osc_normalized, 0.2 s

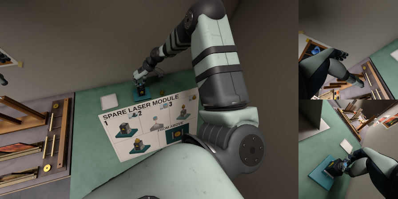R 509 -191 116, -1 1 -100, 24 97 0, 8, tips 13 28 104, 20 50 105, 5 47 105, -8 35 47. L 524 213 426, 0 0 -100, -100 0 0, 81, tips 13 10 103, 18 -89 104, 3 -89 105, -11 -90 102. Base. Head -29 60. Camera 112 -33 684, 43 -24 -87, -48 -88 0

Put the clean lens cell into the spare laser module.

[0.001, -0.004, 0.001, 0.000, 0.000, 0.000, 1.00, 0.000, 0.000, 0.000, 0.000, 0.000, 0.000, 0.000, 0.000, 0.000, 0.000, 0.000, 0.000, 0.000, 0.000, 0.000, 0.000, 0.000, 0.000, -1.00, 0.000, 0.000, 0.000, 0.000, 0.000, 0.000, 0.000, 0.000, 0.000, 0.000, 0.000, 0.000, 0.000, 0.000, 0.000, 0.000, 0.000]
